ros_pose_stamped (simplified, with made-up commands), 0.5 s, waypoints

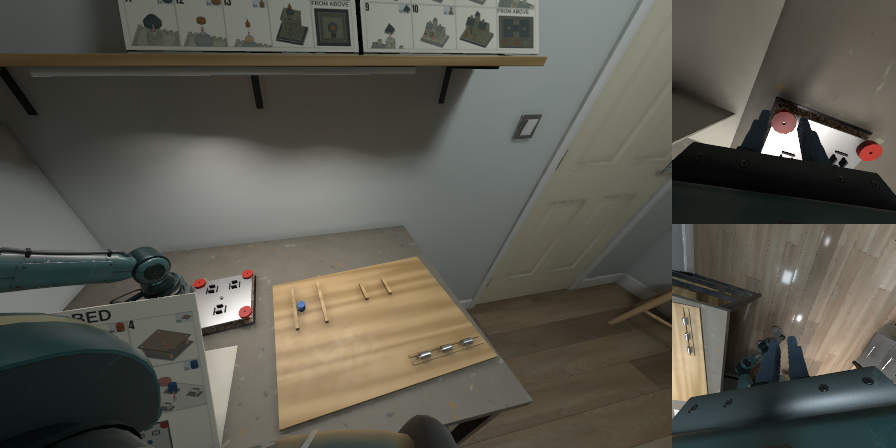R 286 -467 281, 0 -1 -100, -50 -86 1, 12. L 288 497 45, -1 0 -100, 73 68 0, 40. Base. Camera 112 29 584, 77 27 -58, 33 -94 0
right_pose: {position: {x: 0.2863, y: -0.4669, z: 0.2807}, orientation: {x: 0.966, y: -0.260, z: 0.001, w: 0.004}}
right_gripper: {position: 0.0120}
left_pose: {position: {x: 0.2880, y: 0.4967, z: 0.0454}, orientation: {x: -0.398, y: -0.917, z: 0.000, w: 0.005}}
left_gripper: {position: 0.0398}
base: {forward: 0.0000, left: 0.0000, turn_left: 0.000}

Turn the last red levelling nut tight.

left_pose: {position: {x: 0.2882, y: 0.4964, z: 0.0453}, orientation: {x: -0.521, y: -0.854, z: 0.000, w: 0.004}}
left_gripper: {position: 0.0248}
base: {forward: 0.0000, left: -0.0001, turn_left: 0.000}
